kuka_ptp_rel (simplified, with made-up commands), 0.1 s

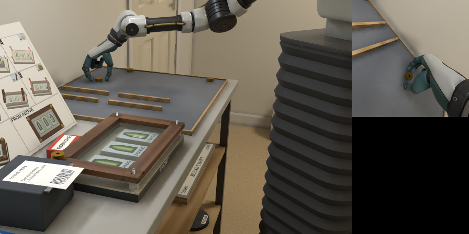R joints 17 48 60 39 -49 11, 452 -663 24, 1 0 -100, 86 -51 1, 38, tips 15 20 124, 24 73 125, 7 74 125, -10 40 66, -21 39 60. Torso joints 389. Base. Camera 1058 696 434, -53 -77 -35, -83 56 3

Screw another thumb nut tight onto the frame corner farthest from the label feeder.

PTP_REL {A1 0.04, A2 0.00, A3 -0.06, A4 0.03, A5 0.01, A6 -0.05}
GRIP(38.3)
